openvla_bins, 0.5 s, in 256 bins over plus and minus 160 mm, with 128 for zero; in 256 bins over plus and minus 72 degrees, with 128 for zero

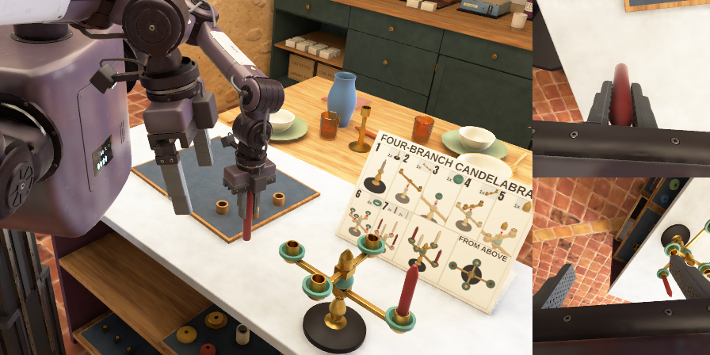R -94 2 695, 13 86 49, 13 -51 85, 110. L -42 77 1228, -6 85 52, 83 -24 50, 20. Base. Camera 866, 6 -85 -52

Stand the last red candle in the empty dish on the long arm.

128 128 128 128 128 128 255 171 116 48 128 128 128 0 128 128 128
